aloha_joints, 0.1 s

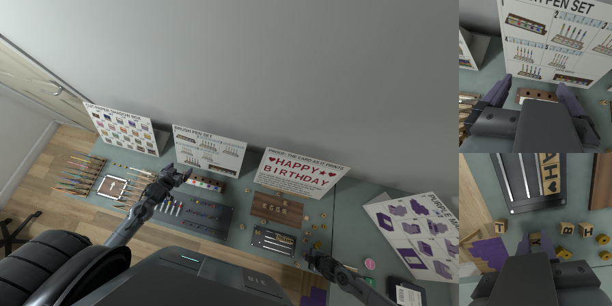R joints -14 68 -67 87 -9 -17 -6, 65 -461 33, 0 3 -100, 100 0 0, 23. L joints -46 22 -1 123 1 -35 21, 312 300 229, 67 0 -74, 0 -100 0, 94. Torso joints 781. Base. Camera 210 14 1006, 30 8 -95, 26 -97 0
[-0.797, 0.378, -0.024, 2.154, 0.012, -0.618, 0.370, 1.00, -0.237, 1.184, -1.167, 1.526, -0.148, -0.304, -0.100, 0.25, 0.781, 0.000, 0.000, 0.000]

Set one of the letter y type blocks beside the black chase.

[-0.797, 0.378, -0.024, 2.154, 0.012, -0.618, 0.371, 1.00, -0.236, 1.180, -1.167, 1.521, -0.148, -0.304, -0.101, 0.16, 0.781, 0.000, 0.000, 0.000]
